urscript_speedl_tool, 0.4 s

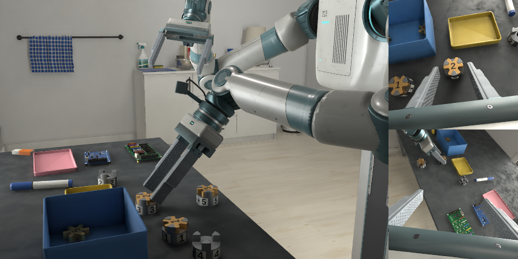R -53 83 1112, -26 66 -71, -97 -13 22, 128. L -80 302 737, -61 77 -20, -30 0 95, 60. Camera 345, 0 23 97, 100 0 0

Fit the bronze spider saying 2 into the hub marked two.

speedl(in_tool([0.000, 0.000, 0.000, 0.00, 0.00, 0.00]), a=5) # right
rq_move(0) # right
speedl(in_tool([-0.012, -0.001, 0.015, 0.00, 0.00, 0.00]), a=5) # left
rq_move(136) # left
